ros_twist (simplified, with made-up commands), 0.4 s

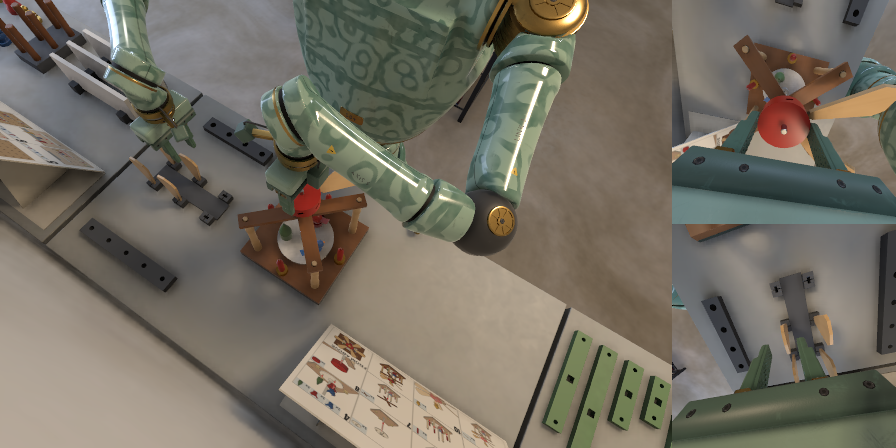R 413 -270 152, -1 4 -100, 100 -3 -1, 36. L 400 41 258, 0 -1 -100, -100 1 0, 67. Base. Camera 642 237 832, -36 -18 -92, -54 84 5

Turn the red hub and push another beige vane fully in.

right_twist: {linear: {x: 0.002, y: -0.009, z: -0.023}, angular: {x: -0.05, y: -0.01, z: 0.04}}
right_gripper: {position: 0.036}
left_twist: {linear: {x: 0.000, y: 0.000, z: 0.000}, angular: {x: 0.00, y: 0.00, z: 0.00}}
left_gripper: {position: 0.057}
cmd_vel: {linear: {x: 0.000, y: 0.000}, angular: {z: 0.000}}
